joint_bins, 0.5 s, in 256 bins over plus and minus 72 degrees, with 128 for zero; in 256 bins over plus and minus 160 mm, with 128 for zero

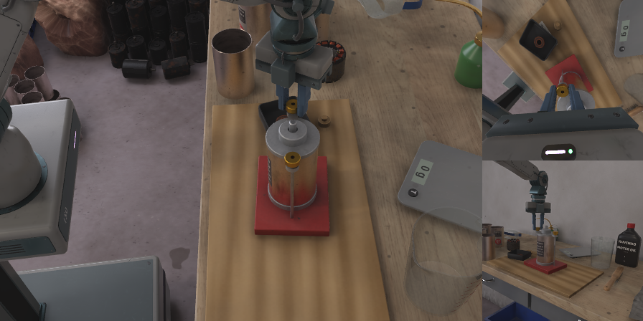R joints 10 29 7 81 -3 71 123, 614 -56 193, 0 0 -100, 81 -59 0, 24. Torso joints 531. Camera 502 -737 868, 2 65 -76, 99 -10 -6

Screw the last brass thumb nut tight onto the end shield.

140 129 146 128 119 129 58 90 127
